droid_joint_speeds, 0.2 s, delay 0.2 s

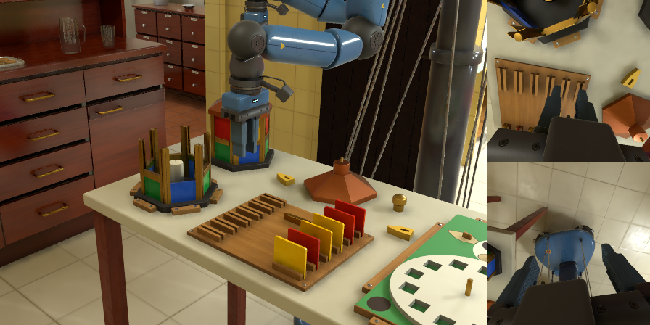R joints -17 7 107 0 -114 17, 449 -105 205, 0 0 -100, 0 -100 0, 94. L joints 54 -1 102 0 -101 -77, 289 497 123, 1 0 -100, -39 -92 0, 24. Torso joints 830. Base. Camera -34 1514 526, 28 -88 -38, -95 -31 1

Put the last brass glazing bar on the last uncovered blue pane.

[0.00, 0.00, -0.01, 0.00, 0.00, 0.00, 0.00, 0.57, 0.00, -0.37, 0.00, 0.36, -0.57, 0.74, 0.000, 0.000, 0.000, 0.00]
